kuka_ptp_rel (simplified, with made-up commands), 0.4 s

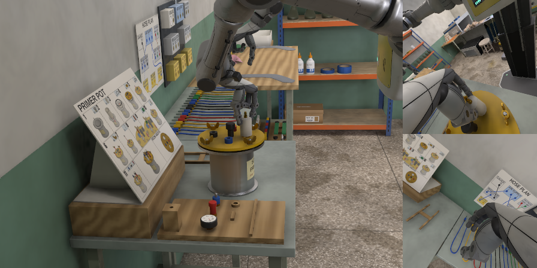R joints 71 95 -71 114 -105 52 -136, 563 -372 301, 0 0 -100, 100 1 0, 44, tips 14 20 134, 26 81 135, 7 81 136, -11 44 71. L joints 108 43 -132 99 -6 42 62, 511 37 218, 0 -3 -100, 59 81 -2, 16, tips 15 -26 134, 19 -69 135, 7 -48 68, -11 -47 60. Torso joints 810. Base. Camera 365 1463 687, 18 -92 -34, -98 -17 -6

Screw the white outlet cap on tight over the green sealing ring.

R: PTP_REL {A1 0.08, A2 0.02, A3 0.04, A4 0.03, A5 0.06, A6 0.11, A7 -0.01}
L: PTP_REL {A1 -1.68, A2 -11.18, A3 6.19, A4 -15.92, A5 -18.31, A6 30.00, A7 -24.04}
L: GRIP(1.2)
L: SET_index({index_x -0.1, index_y -1.1, index_z 1.1})
